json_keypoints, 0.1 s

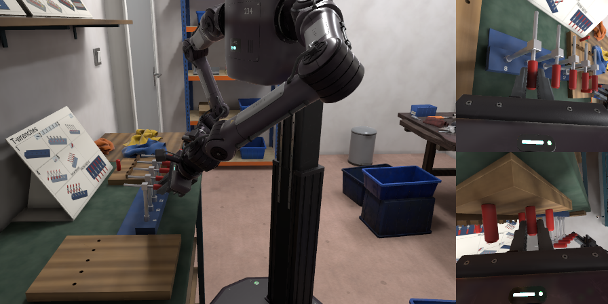R 187 -336 59, 77 45 -45, -50 87 0, 15. L 428 43 136, 29 -71 -64, -46 -69 56, 14. Base. Camera 742 917 568, -49 -80 -34, -85 52 -1
{"right": {"points": [94.2, -389.1, 112.8, 195.6, -350.9, 58.5, 178.2, -320.5, 58.6]}, "left": {"points": [393.3, 128.4, 212.1, 420.1, 30.8, 145.4, 435.8, 54.4, 126.0]}, "base": [0.0, 0.0, 0.000]}

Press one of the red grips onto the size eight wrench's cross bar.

{"right": {"points": [94.6, -389.1, 127.2, 192.4, -344.5, 72.8, 182.2, -326.8, 72.9]}, "left": {"points": [393.7, 128.3, 212.6, 423.9, 35.7, 141.8, 433.0, 49.5, 130.5]}, "base": [0.0, 0.1, 0.000]}
